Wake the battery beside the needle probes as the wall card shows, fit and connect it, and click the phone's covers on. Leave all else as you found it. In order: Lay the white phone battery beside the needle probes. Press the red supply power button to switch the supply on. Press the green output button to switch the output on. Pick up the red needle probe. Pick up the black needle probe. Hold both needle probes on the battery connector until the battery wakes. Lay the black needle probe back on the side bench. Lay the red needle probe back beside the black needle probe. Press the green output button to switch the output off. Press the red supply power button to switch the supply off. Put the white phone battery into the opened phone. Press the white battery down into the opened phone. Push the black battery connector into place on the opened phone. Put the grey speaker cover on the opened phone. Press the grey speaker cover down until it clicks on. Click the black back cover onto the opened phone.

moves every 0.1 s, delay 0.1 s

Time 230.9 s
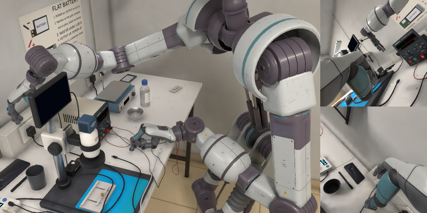C532 R370666488511599503401511507086t522505654i529611655m506612655e450643579 L470697482429567478566574511000t530446600i526440654m508445593e603699411

R473539477498500506500e505519476
R473539480498501505500
R474540481498502505500
R474539482498503505500
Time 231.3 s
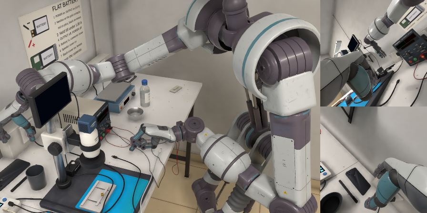C532 R358681478505600502400505508086t522505654i529612655m506612655e450649567 L470697482429567478566574511000t530446600i526440654m508445593e603699411

R476538484498503505500
R477535487499503505500
R480534489499503504500
R483531490499504504500e501505481
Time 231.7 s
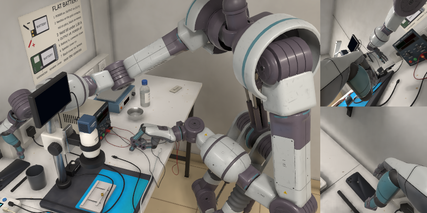C532 R348696471500600501401500512086t522505654i529612655m506612655e450653556 L470697482429567478566574511000t530446600i526440654m508445593e603699411

R490522494
hold
hold
hold
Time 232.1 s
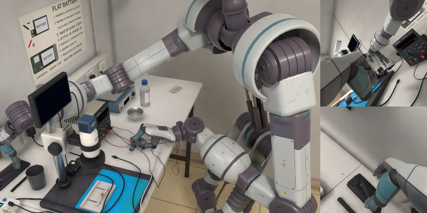C532 R344703469498600500401498516086t522505654i529612655m506612655e450654551 L470697482429567478566574511000t530446600i526440654m508445593e603699411

hold
hold
hold
hold
